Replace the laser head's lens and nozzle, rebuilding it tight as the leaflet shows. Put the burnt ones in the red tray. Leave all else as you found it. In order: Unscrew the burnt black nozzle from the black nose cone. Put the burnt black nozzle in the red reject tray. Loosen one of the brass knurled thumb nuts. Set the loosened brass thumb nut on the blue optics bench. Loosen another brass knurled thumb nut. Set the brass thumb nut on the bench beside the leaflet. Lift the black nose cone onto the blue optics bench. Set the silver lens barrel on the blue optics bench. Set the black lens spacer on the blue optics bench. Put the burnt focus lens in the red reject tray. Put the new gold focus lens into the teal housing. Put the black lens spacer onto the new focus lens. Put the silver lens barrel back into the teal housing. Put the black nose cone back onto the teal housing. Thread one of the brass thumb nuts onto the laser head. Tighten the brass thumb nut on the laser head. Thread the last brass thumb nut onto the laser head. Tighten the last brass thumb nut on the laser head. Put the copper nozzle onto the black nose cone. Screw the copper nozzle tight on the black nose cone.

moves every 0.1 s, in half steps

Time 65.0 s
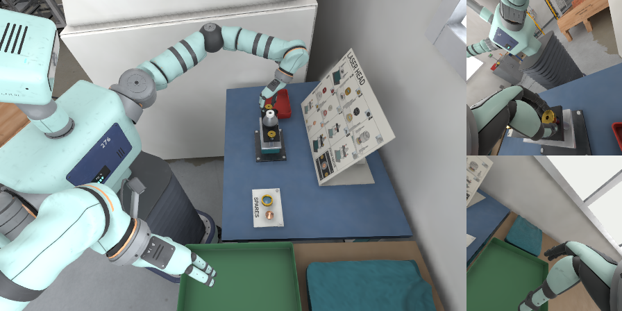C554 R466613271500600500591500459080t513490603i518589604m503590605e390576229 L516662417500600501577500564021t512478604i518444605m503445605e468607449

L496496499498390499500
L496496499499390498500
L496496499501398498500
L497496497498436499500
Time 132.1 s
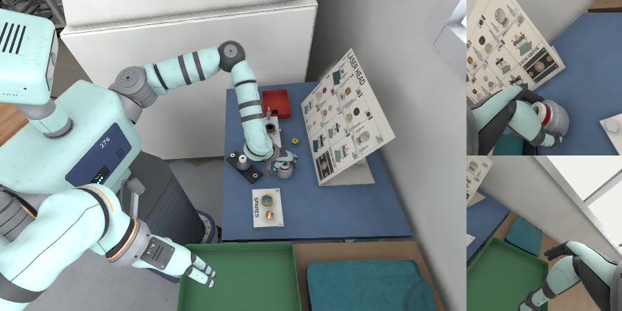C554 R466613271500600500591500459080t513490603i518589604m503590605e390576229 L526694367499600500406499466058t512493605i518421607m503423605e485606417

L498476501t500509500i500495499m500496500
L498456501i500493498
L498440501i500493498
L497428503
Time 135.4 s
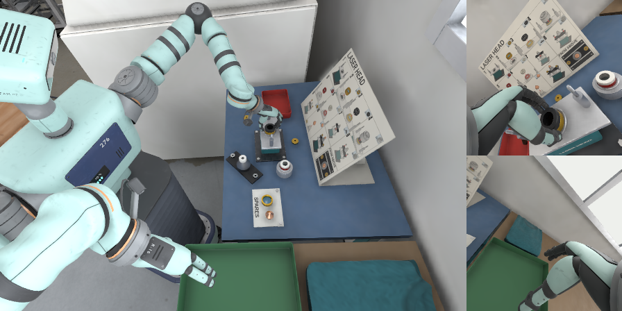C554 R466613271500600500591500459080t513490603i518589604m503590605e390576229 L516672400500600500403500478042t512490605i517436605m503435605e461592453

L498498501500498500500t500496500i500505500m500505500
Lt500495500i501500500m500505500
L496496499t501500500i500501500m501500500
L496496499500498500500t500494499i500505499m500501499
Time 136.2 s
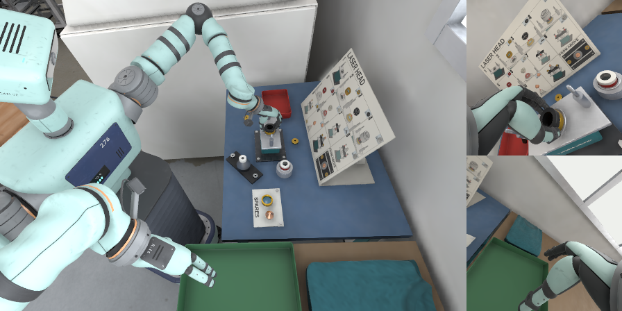C554 R466613271500600500591500459080t513490603i518589604m503590605e390576229 L516672400499600500403499476034t513486604i518439605m503438605e461592452

L496482499t500488498
L494468500500496500500
L489456503500488500500i499509498
L470454513502472501500t501487498m500505499
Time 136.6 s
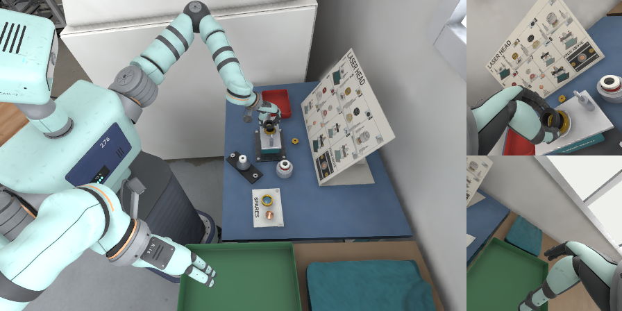C554 R466613271500600500591500459080t513490603i518589604m503590605e390576229 L515666400500600500404500471034t512486604i518439605m503439605e459591454

L451462522502456501500t501486498i499510498
L439494529500446500500t502484497i499511498m501506499
L436528531500442500500
L439556529501444502500e529506477
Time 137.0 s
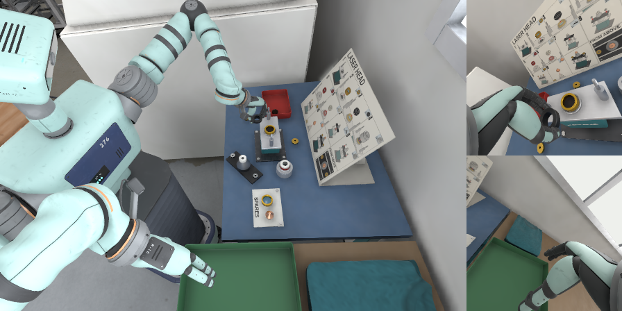C554 R466613271500600500591500459080t513490603i518589604m503590605e390576229 L503665406501600500422500438034t513486604i518440605m503439605e458591455

L443574527501446502500e539510471
L450582524502448501500
L455584521502452501500
L465578516500462500500
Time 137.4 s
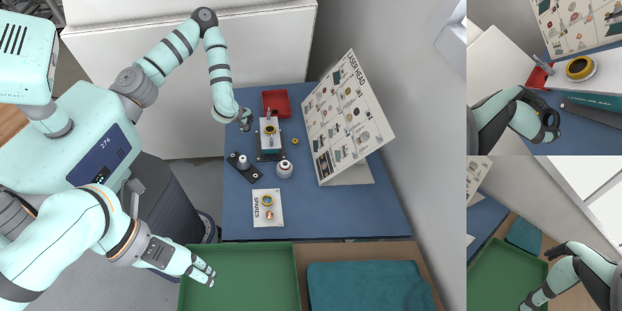C554 R466613271500600500591500459080t513490603i518589604m503590605e390576229 L492683411500600500451500413034t513486604i518440605m504439605e466595448

L477566510500472500500
L486548505500484500500
L494530500500494500500
L496516499500498500500
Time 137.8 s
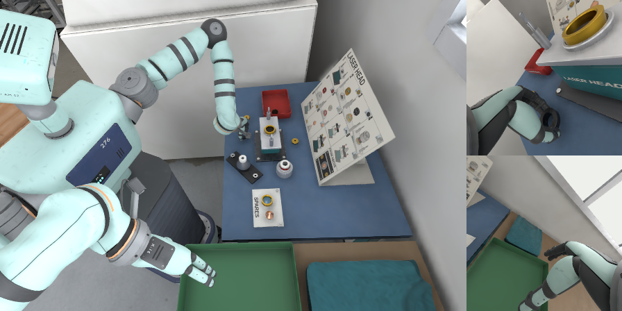C554 R466613271500600500591500459080t513490603i518589604m503590605e390576229 L489695413500600500464500407034t513486604i518440605m504439605e472602444

L498508499
L498502499
hold
hold
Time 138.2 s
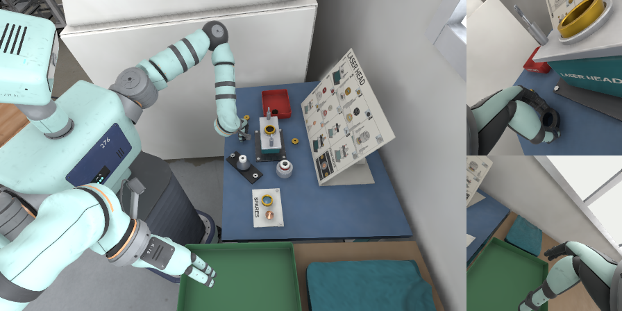C554 R466613271500600500591500459080t513490603i518589604m503590605e390576229 L489697413500600500464500407034t513486604i518440605m504439605e472603443

Lt500487498i500508498m500504499
L498496499500498500500t500496500i500503500m500501500
Lt500501500i500499500m500499500
Lt500501500i500499500m500499500
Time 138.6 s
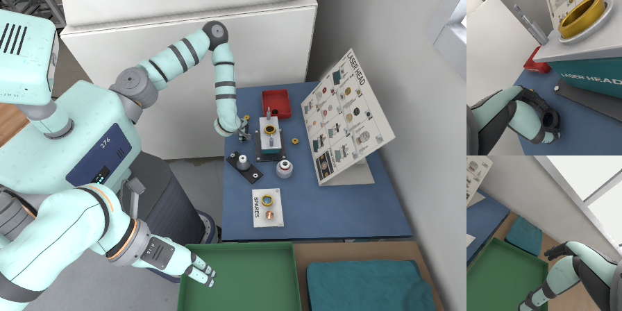C554 R466613271500600500591500459080t513490603i518589604m503590605e390576229 L489696413500600500465500406037t513487605i518439605m504438606e472603443

L498496501500498500500t500501500i500498500m500498500
L498492501t500502500i500498500m500497500
L498476499t500505500i500493500m500493500
L501456498t500510500i500488500m500489500
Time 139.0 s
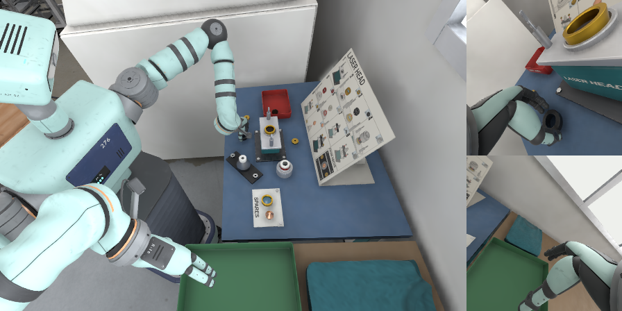C554 R466613271500600500591500459080t513490603i518589604m503590605e390576229 L489693413500600500466500406045t513491605i518434606m503433606e472602444

L510432494500506500500t500511500i500486500m500487500
L519412491500516500500
L529406485500524500500
L536406481500532500500t500501500
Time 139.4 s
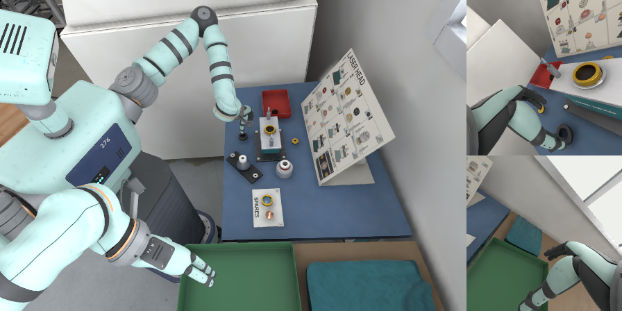C554 R466613271500600500591500459080t513490603i518589604m503590605e390576229 L495675410500600500453500412066t512500605i518422606m503422606e465593449

L541406478500542500500
L543410476500548500500
L548432475501554498500
L550462474501558498500
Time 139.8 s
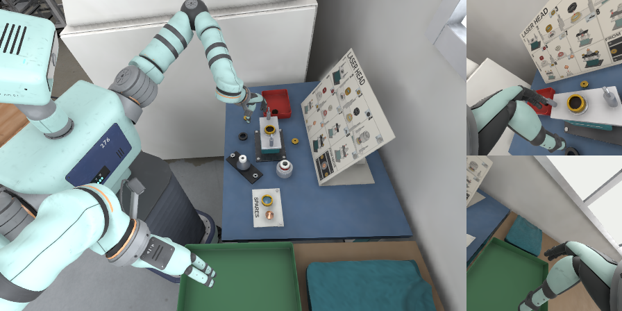C554 R466613271500600500591500459080t513490603i518589604m503590605e390576229 L505659405500600500424500435066t512500605i518422606m503422606e458589453

L550500474500560500500
L545528477500558500500
L533532484499546498500e508504494
L520524489499532498500
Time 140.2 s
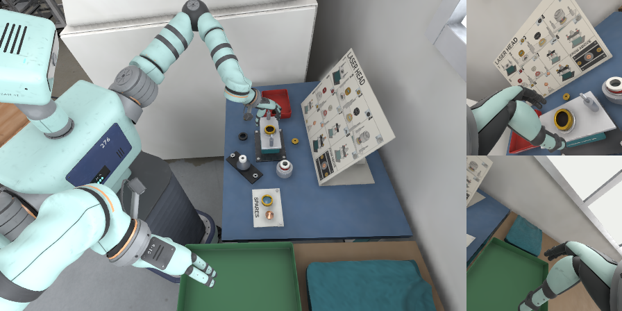C554 R466613271500600500591500459080t513490603i518589604m503590605e390576229 L514664401499600501405500468066t512500605i518422606m503422606e459590454

L508514494499520498500
L503508497498512499500
L501502498
L501500498
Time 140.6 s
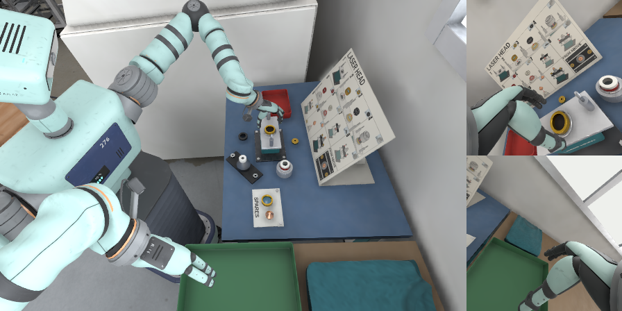C554 R466613271500600500591500459080t513490603i518589604m503590605e390576229 L515666400499600500403499476066t512500605i518422606m503422606e459590454

hold
hold
hold
L496502499501502498500t500496500i500504500m500505500
L498510499
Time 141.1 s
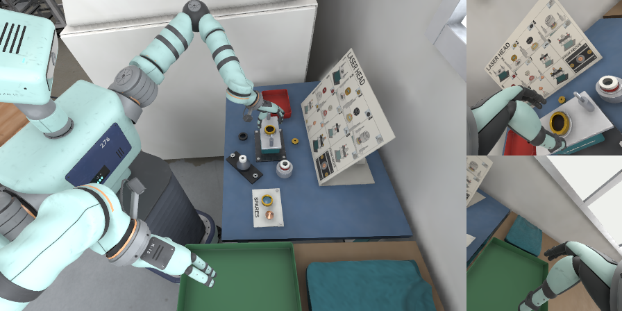C554 R466613271500600500591500459080t513490603i518589604m503590605e390576229 L515667400500600500403500476064t512499605i518422606m503423606e459590453

L500516500500502500500t500496500i500504500
L499520498500504500500t500496500i500504500m500505500
L499520498t500496500i500504500m500505500
L498516499500500500500i500504500m500505500
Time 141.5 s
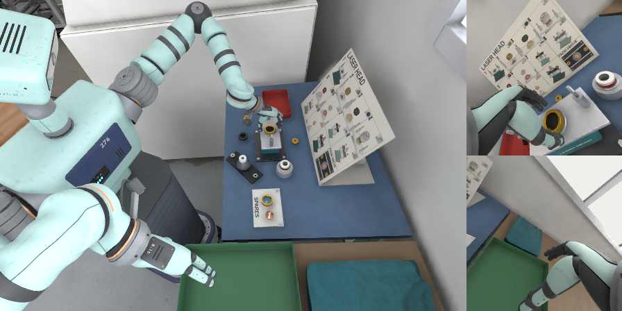C554 R466613271500600500591500459080t513490603i518589604m503590605e390576229 L516672399500600500402500478053t513494605i518428605m504429606e461591452

L498510501t500496500i500504500m500505500
L498506499t500496500i500505500m500506500
Lt500496500i500505500m500506500
Lt500496500i500505500m500506500
